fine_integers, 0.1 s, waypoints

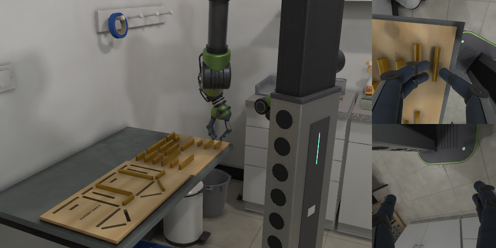R 71 -222 804, -28 0 -96, 96 0 -28, 126, tips 0 -75 146, 12 74 147, -12 74 147. L 333 -64 859, 10 4 -99, -93 -35 -11, 15, tips 0 17 145, 12 -16 146, -12 -16 146. Base. Camera -803 1182 1484, 70 -64 -32, -68 -73 -1
7108,-22159,80423,-20712,-20693,2965,12610,0,-7486,14559,1152,7369,14671,-1151,7369,14671,33324,-6403,85917,-25050,17434,-910,1550,0,1694,14515,1152,-1568,14640,-1151,-1563,14636,0,0,0

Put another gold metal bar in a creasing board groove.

7104,-22124,80442,-20733,-20711,2950,12610,0,-7483,14560,1151,7361,14675,-1152,7361,14675,33324,-6403,85317,-24981,17607,-966,1527,0,1627,14528,1152,-1494,14602,-1152,-1574,14631,40,46,-8
